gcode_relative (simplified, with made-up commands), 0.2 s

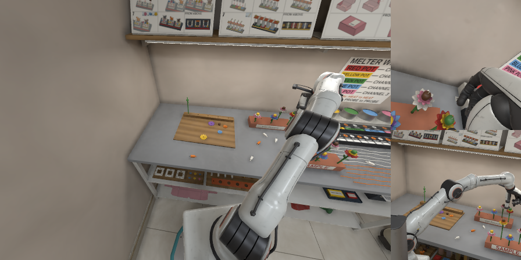R 637 -603 165, 1 -3 -100, 75 -66 2, 30, tips 22 31 157, 23 102 158, 8 62 105, -14 57 94, -30 56 83. Base. Camera 23 144 689, 70 -8 -71, -12 -99 0

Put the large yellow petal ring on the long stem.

G91 G1 X-0.2 Y14.0 Z14.6 A0.0 B0.0 C0.5 S29.8
